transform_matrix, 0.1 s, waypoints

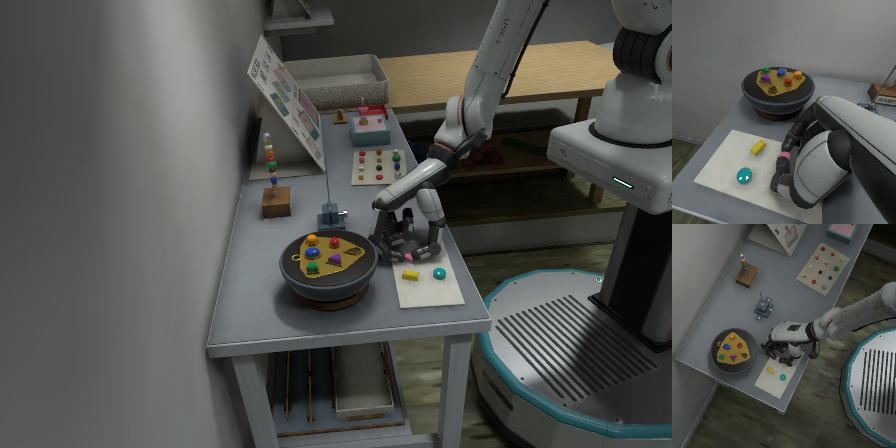R 634 79 3, 17 49 -85, 94 -35 -2, 0, tips 25 51 154, 26 82 156, 9 61 94, -14 58 84, -30 58 76. Base. Camera 962 698 540, -25 -80 -54, -94 34 -7
matrix: 0.304 0.938 0.166 0.634 0.797 -0.346 0.494 0.079 0.521 -0.018 -0.853 0.003; gripper: 0.000; thumb: 0.025 0.051 0.154; index: 0.026 0.082 0.156; middle: 0.009 0.061 0.094; ring: -0.014 0.058 0.084; little: -0.030 0.058 0.076
base: 0.000 0.000 0.000

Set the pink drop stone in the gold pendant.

matrix: 0.304 0.938 0.165 0.634 0.797 -0.345 0.495 0.079 0.521 -0.018 -0.853 0.025; thumb: 0.025 0.055 0.152; index: 0.027 0.078 0.154; middle: 0.009 0.062 0.090; ring: -0.015 0.059 0.080; little: -0.030 0.059 0.073
